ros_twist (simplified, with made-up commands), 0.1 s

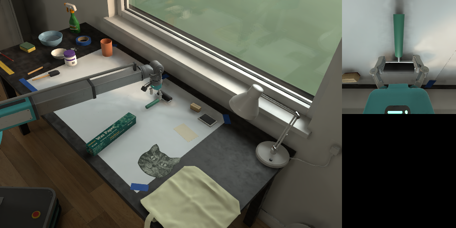R 880 527 55, 0 0 -100, -75 67 0, 59. Camera 921 -892 1196, 3 74 -67, 100 0 4

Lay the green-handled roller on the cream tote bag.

twist: {linear: {x: 0.000, y: 0.000, z: -0.098}, angular: {x: 0.00, y: 0.00, z: 0.00}}
gripper: {position: 0.059}
